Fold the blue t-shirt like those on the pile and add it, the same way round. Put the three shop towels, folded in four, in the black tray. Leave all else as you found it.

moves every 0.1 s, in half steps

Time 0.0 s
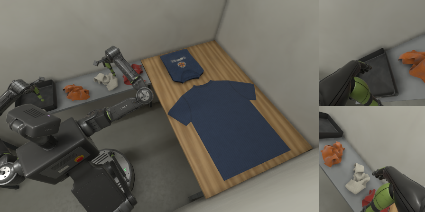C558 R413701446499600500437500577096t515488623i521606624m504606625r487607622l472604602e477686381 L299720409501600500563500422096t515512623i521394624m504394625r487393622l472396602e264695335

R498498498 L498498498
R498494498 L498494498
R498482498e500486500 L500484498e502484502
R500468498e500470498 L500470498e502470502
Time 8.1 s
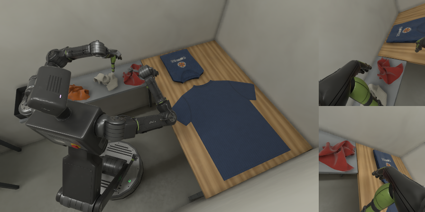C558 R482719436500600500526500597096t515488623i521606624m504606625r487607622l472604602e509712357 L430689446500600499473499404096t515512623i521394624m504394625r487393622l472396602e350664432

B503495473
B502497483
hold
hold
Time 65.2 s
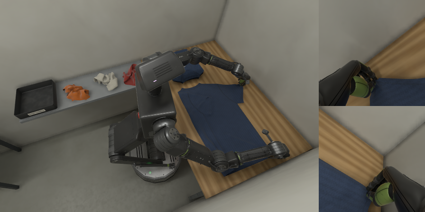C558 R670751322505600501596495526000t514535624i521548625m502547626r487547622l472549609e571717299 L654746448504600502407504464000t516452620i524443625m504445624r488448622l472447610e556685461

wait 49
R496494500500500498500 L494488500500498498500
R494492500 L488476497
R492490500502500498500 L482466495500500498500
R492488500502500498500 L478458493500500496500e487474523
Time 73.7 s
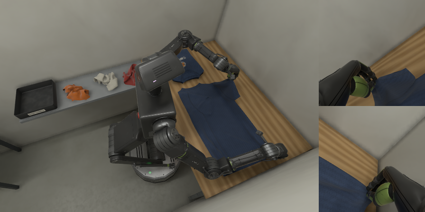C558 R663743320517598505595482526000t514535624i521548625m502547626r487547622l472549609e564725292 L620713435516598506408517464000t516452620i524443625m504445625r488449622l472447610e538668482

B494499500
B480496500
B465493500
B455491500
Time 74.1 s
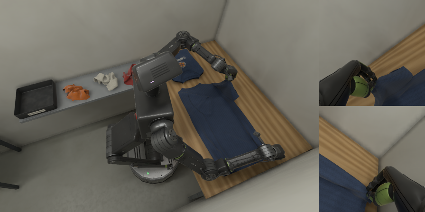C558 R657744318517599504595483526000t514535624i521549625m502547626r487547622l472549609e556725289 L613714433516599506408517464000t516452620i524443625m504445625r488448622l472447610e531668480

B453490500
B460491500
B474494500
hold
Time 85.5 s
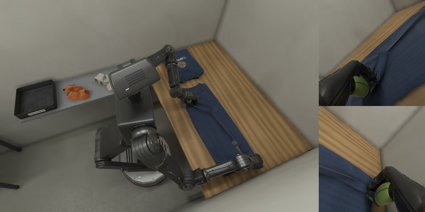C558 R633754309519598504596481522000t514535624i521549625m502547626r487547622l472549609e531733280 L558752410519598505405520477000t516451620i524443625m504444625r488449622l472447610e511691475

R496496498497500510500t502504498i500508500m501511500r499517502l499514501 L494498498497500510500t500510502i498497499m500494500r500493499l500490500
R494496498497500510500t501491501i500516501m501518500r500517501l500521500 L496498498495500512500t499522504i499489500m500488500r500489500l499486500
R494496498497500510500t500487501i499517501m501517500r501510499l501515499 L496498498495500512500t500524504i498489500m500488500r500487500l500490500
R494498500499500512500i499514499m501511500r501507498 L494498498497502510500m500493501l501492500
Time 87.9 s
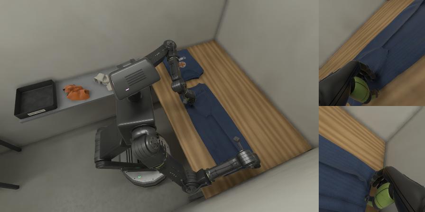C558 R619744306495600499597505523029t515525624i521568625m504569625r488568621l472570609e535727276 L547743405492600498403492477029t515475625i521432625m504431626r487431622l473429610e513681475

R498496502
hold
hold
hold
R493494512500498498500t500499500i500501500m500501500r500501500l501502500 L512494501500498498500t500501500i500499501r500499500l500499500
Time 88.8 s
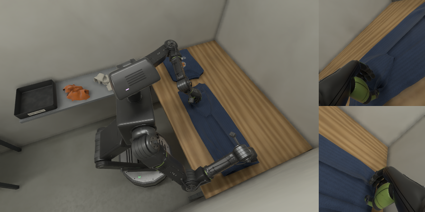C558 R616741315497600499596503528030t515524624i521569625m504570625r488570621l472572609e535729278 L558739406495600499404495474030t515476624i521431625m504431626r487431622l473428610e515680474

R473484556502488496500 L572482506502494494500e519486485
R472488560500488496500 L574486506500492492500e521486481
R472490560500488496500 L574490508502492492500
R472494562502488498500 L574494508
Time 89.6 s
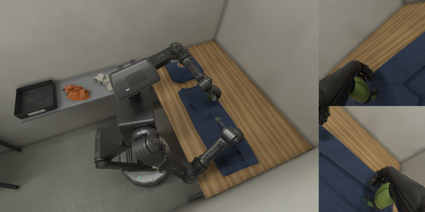C558 R604739342500600500588500547030t515524624i521569625m504570625r488570621l472572609e536733288 L592737409499600500405499470030t515476625i521430625m504431626r487431622l473428610e524678465

R472498566500486500500 L576502509
R470500566502484500500 L576500509500502498500
R470502566502484500500 L576502509
R470500568500486500500 L576504509
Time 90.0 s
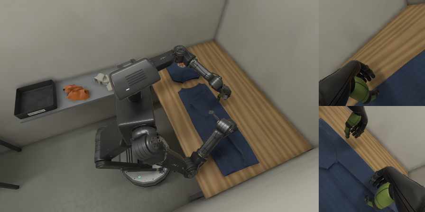C558 R599739354500600500583500556030t515524624i521569625m504570625r488570621l472572609e536733295 L607738411499600500404499470030t515476625i521430625m504431626r487431622l473428610e529679458

R472500570500486500500 L576506507
R474502567500486500500e511490521 L570508506500502498500e527508452
R474504559500488500500e513486511 L562508506e525506453
R479502545500490500500e514486505 L550506505
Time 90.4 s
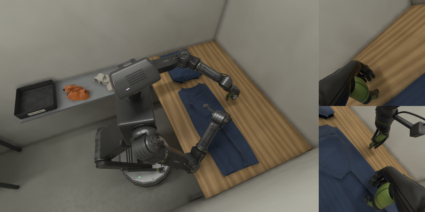C558 R593740370500600500577500564030t515524624i521569625m504570625r488570621l472572609e538732300 L624740412499600500404499471030t515476625i521430625m504431626r487431622l473428610e535680448

R484502535502492500500e514486501 L536504502
R491500517e510490497 L518502501
hold
hold
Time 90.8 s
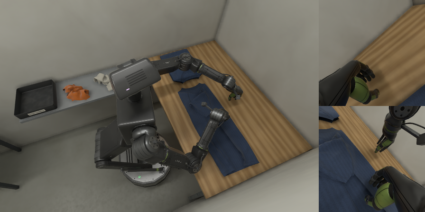C558 R591741373500600500575500566030t515524624i521569625m504570625r488570621l472572609e540730300 L627741413499600500404499471030t515476625i521430625m504431626r487431622l473428610e537682443

hold
hold
Re487514521
R498498500e473526542
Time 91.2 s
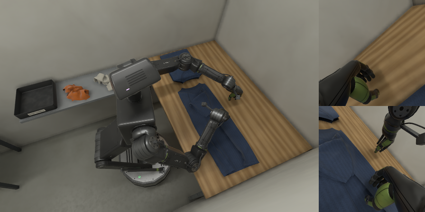C558 R591741373500600501575500566030t515524624i521569625m504570625r488570621l472572609e539731301 L627741413500600500404500471030t515476625i521430625m504431626r487431622l473428610e537682443

Re469530552
Re469526554
Re473520548
hold
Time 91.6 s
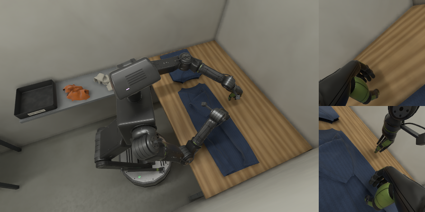C558 R591740374500600501575499566030t515524624i521569625m504570625r488570621l472572609e532737312 L627741413500600500404500471030t515476625i521430625m504431626r487431622l473428610e537681443

R498500498
hold
hold
hold
B500500497
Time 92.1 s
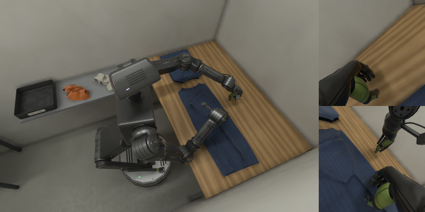C558 R591741373500600500575500566030t515524624i521569625m504570625r488570621l472572609e532737313 L627741413500600500404500471030t515476625i521430625m504431626r487431622l473428610e537682443

B502499488
B504498474
R500498498 B505497460
B507496447
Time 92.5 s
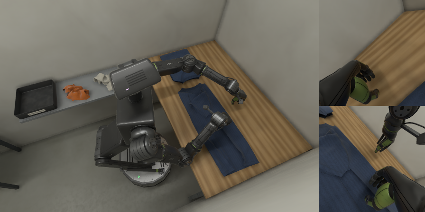C558 R593741364500600500580500561030t515524624i521569625m504570625r488570621l472572609e530737308 L632741401500600500402500478030t515476625i521430625m504431626r487431622l473428610e544682437

B509496437
B510495431
B510495427
B509495427
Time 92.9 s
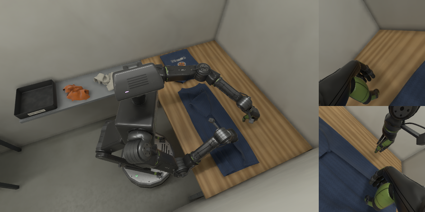C558 R597741336500600500590500543030t515524624i521569625m504570625r488570621l472572609e523737294 L642741364500600500400500498030t515476625i521430625m504431626r487431622l473428610e563682418

B509495429
B509495435
B508496444
B506497455
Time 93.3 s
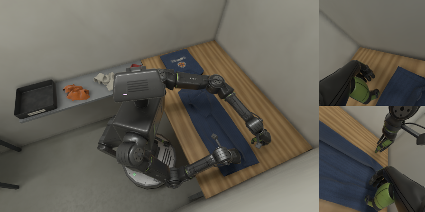C558 R594741309500600500597499525030t515524624i521569625m504570625r488570621l472572609e513737282 L644741327500600500402500518030t515476625i521430625m504431626r487431622l473428610e577681396

B504498468
B502499483
hold
hold
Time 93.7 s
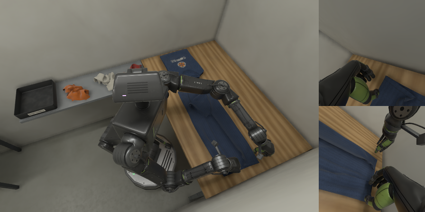C558 R591741300501600500598499519030t515524624i521569625m504570625r488570621l472572609e510737278 L643741315500600500403500524030t515476625i521430625m504431626r487431622l473428610e580681388

hold
hold
hold
hold
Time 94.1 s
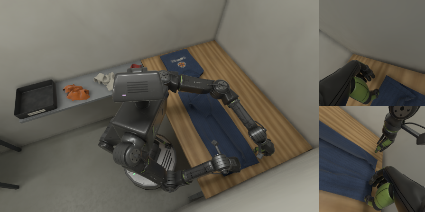C558 R592741301500600500598500519030t515524624i521569625m504570625r488570621l472572609e510737278 L643741316500600500403500524030t515476625i521430625m504431626r487431622l473428610e580682388

hold
R500502494 L498502496500498500500
R501508488e495496478 L501508490
R501518480500498500500e492494463 L501516484500496500500
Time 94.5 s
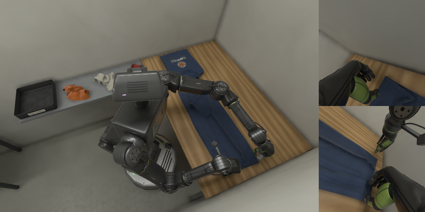C558 R592742299500600500598500519030t515524624i521569625m504570625r488570621l472572609e509737277 L643743315499600500403499522030t515476625i521430625m504431626r487431622l473428610e580682387

R503524476e489492457 L503520480500494498500
R503528478500498500500e488492459 L501526480500492498500
R503528482500498500500e488492461 L501528486498492500500
R501532488500496500500e486494465 L501530490498494500500
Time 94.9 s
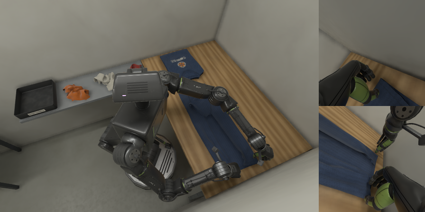C558 R593749295500600500598500521030t515524624i521569625m504570625r488570621l472572609e507735268 L644749311499600500401500517030t515476625i521430625m504431626r487431622l473428610e578686380

R498530492e485498479 L498528494500496498500
R498524494500498500500 L498524496
R498518498500498500500 L498516498500498500500
hold
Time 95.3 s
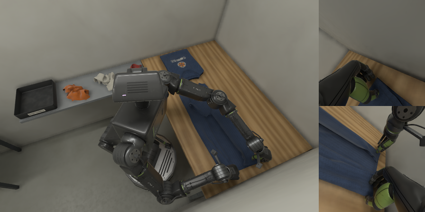C558 R593754294500600500597500523030t515524624i521569625m504570625r488570621l472572609e504735265 L644754310500600500401500515030t515476625i521430625m504431626r487431622l473428610e577689376

R498500502 L498500502
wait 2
R498498500
R498502500 L498500500
R498504500 L498502500
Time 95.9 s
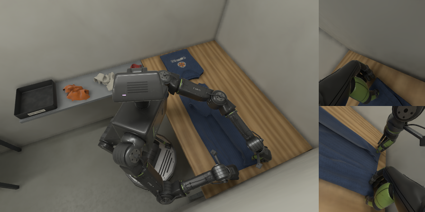C558 R593754294500600500597500523030t515524624i521569625m504570625r488570621l472572609e504736265 L644754310500600500401500515030t515476625i521430625m504431626r487431622l473428610e576689376

R498504502 L496504502
R498504502 L498504502
R500506502 L498504502
R500506500 L498504500
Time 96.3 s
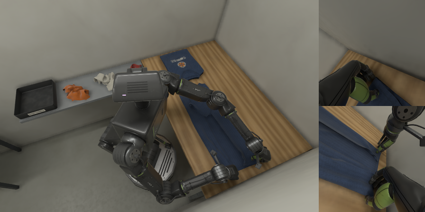C558 R593756294500600500597500523030t515524624i521569625m504569625r488570621l472572609e503736265 L644756310500600500401500515030t515476625i521430625m504431626r487431622l473428610e576690376

R498506500 L498504502
L498504502
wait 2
L498502502
R498506502i500501501
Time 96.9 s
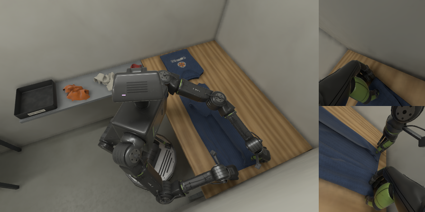C558 R593756294501600500597499523030t515524624i521568625m504569625r488570621l472572609e503736265 L644757310500600500401500515030t515476624i521430625m504431626r487431622l473428610e576691375

Ri500502501m500501501 L498504502
hold
R496506500
hold
Rm500502501 L498506502
hold
Ri500503500
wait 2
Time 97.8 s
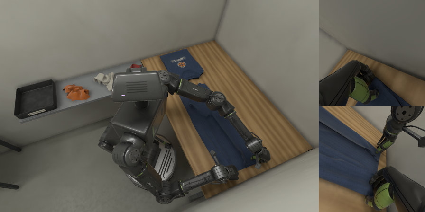C558 R593756294501600500597499523030t515524624i521569625m504569625r488570621l472572609e503736265 L644757310500600500401500515030t515475624i521430625m504431626r487431622l473428610e576691375

Ri501502500
Rt500505500i500497500m500496500r500495500l500495500 Lt500495500i500505500m500506500r500505500l500505500
Ri500496500m500495500
Rt500505500m500495500r500495500l500495500 Li500505500m500506500r500505500l500505499
Rt500504500i500496500m500495500r500495500l500495500 L500506502t501495500i500506500m500506500r500505500l500506499
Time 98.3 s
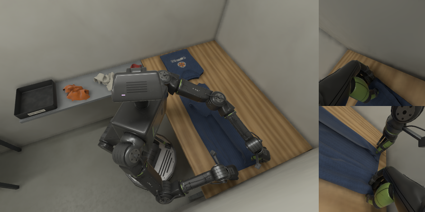C558 R593756294501600500597499523022t515529624i521566625m504564625r488564621l472566609e503736265 L644757310499600500401499515021t515473625i521436626m504438626r487436622l473434609e576691375

Rt500504500i500496500m500495500r500495500l500495500 Lt501495500m500506500r500505500l500505500
R498508500t500504500i500496500m500495500r500495500l500495500 L500504502t500494500i500506500m500506500r500505500l500504500
Rt500505500i500495500m500495500r500495500l501495500 Lt500498500i500506500m500506500r500506500l500505500
Rt500505500i500495500m500495500r500495500l501495500 Li500506499m500507499r500506500l500505500
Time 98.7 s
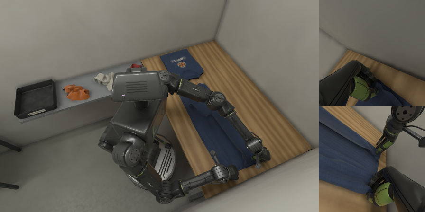C558 R594756294501600500597499523013t515533625i521562626m504559625r488557622l472559609e503736265 L644757310499600500401499515012t515471625i521443626m504445626r487443622l472441609e576691375

R496506500t500506500i500495500m500495500r500495500l500495500 Li500507499m500507499r500506500l500505500
Rt500506500i500494500m500495500r500495500l500495500 Lm500507499r500506500l500505500
Rt500507500i500493500m500495500r500495500l500495500 Li500505500r500506500l500505500
Rt500509499i500497499m500494500r500495500l500495500 Li500505500r500505500l500505500
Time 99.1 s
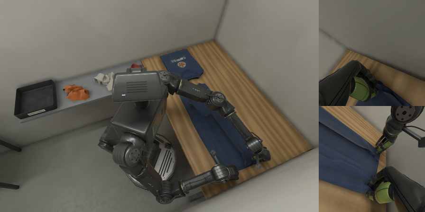C558 R594756294501600500597499523006t514535626i521559627m504554626r488551622l472553609e503736265 L644757310500600500401500515007t515472625i521449626m504452626r487451622l472447609e576691375

Rm500494500r500495500l500495500 L498506502i500505499l500505500
Rt501505498m500493499 Lt501482495i499507497m501505498
Rt502517494i499489497m501496497r500499500l500499500 Lt503469489i498512495m501508496
Rt503530487i499483494m501493495 Lt505461483i498516492m501510495
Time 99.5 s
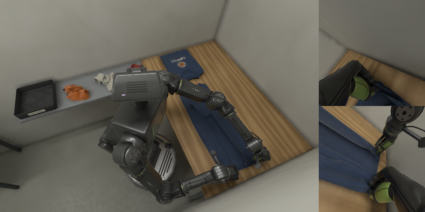C558 R594756294501600500597499523002t515538625i521557626m504552626r488547622l472549609e503736265 L644757310500600500401500515000t515467624i520452625m504453625r487453622l472451609e576691375

R494506500t505539480i499479491m501490494 Lm501510494
Li499519491
hold
R498506500 Lt504465483
hold
R498508498
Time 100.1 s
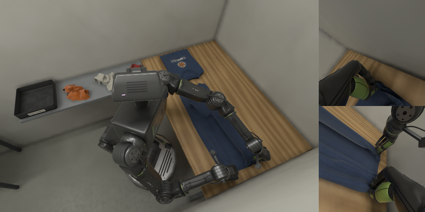C558 R593756294501600500597499523000t513540625i516556625m503553626r487547622l472549609e503736265 L644757310500600500401500515000t515465624i521451625m507453626r487453622l472451609e576691375

hold
R498506498
hold
L498506500
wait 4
R498500500 L498500502
R496494502 L496494504
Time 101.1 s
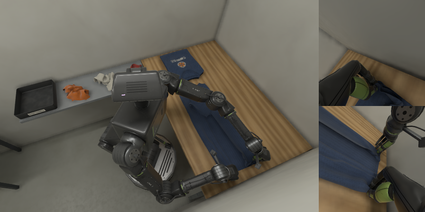C558 R593756294500600500597500523000t513540625i516556625m503553626r487547622l472549609e504736265 L644757310500600500401500515000t515465624i521451625m507453626r487453622l472451609e576691375

R496484504 L496484506
R496474508 L496472508
R495468512 L493466510
R493468512 L493468514500498498500
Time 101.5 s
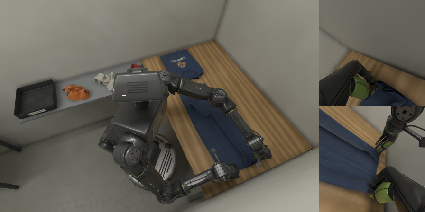C558 R593751295500600500597500523000t513540625i516556625m503553626r487548622l472549609e505735265 L643752311500600500401500515000t515465624i521451625m507453626r487453622l472451609e577688379

R493470514e513486491 L493472516
R493472516e513480481 L493474518
R493474516e513484487 L493472518
R491476517 L493474518500498502500
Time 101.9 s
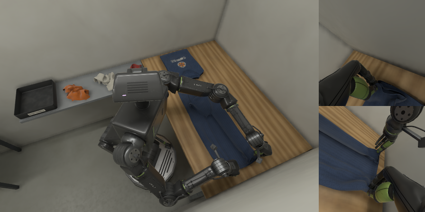C558 R591746299500600500597500523000t513540625i516556625m503553626r487548622l472549609e507732263 L642746315501600500401501514000t515465624i521451625m507453626r487453622l472451609e579685385

R493480516 L493480516
R495486512 L495486512
R496492506 L498492508
hold
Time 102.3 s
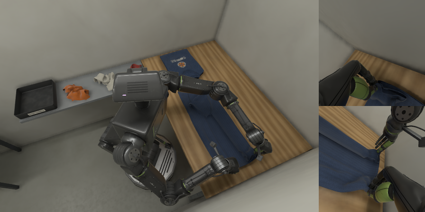C558 R590743301500600500597500523000t513540625i516556625m503553626r487548622l472549609e508732264 L642744317500600500401500513000t515465624i521451625m507453626r487453622l472451609e580684388

hold
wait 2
R496482508 L496482508500498500500
R493466516e516482493 L493464516
R493458520e521472485 L491454521500498498500
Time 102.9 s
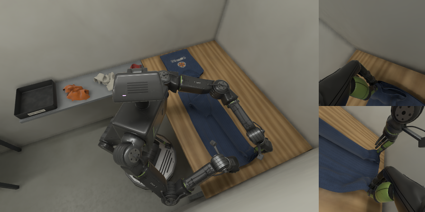C558 R590740302500600500597500523000t513540625i516556625m503553626r487548622l472549609e510730263 L641741318500600500401500513000t515465624i521451625m507453626r487453622l472451609e580682390

R493462518e521474491 L493458520
R493474512 L495474512500498500500
hold
hold
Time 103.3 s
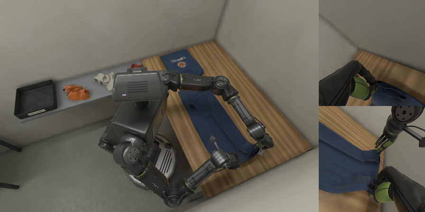C558 R589735305500600500597500523000t513540625i516556625m503553626r487548622l472549609e513727262 L641735321500600500401500511000t515465624i521451625m507453626r487453622l472451609e581679393

hold
L496496500
hold
B498502500
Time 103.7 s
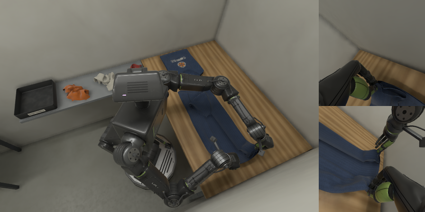C558 R589735304500600500597500523000t513540625i516556625m503553626r487548622l472549609e513727262 L640735321500600500401500511000t515465624i521451625m507453626r487453622l472451609e581679393

B492509500
B483518500
R496496508500500500500 B478523500
B481519500
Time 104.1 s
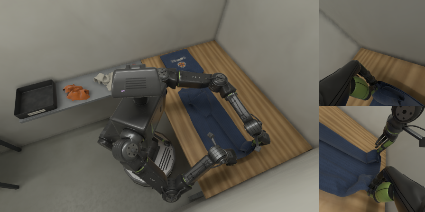C558 R587735310500600501597500523000t513540625i516556625m503553626r487548622l472549609e509727270 L638735326500600501401500511000t515465624i521451625m507453626r487453622l472451609e578679402

hold
hold
hold
hold
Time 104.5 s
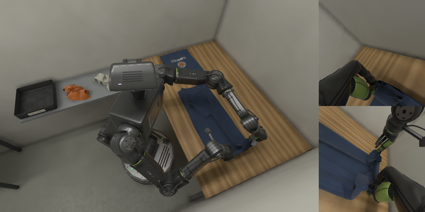C558 R585735314500600501597500523000t513540625i516556625m503553626r487548622l472549609e508727273 L636735331500600500401500512000t515465624i521451625m507453626r487453622l472451609e576679403

hold
hold
hold
hold
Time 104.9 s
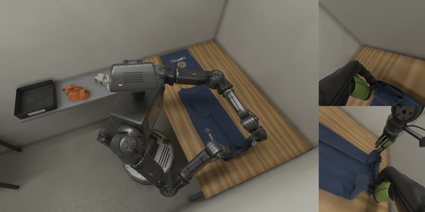C558 R584735316500600500597500523000t513540625i516556625m503553626r487548622l472549609e508727273 L636735332501600500401501511000t515465624i521451625m507453626r487453622l472451609e576679404

hold
hold
hold
hold
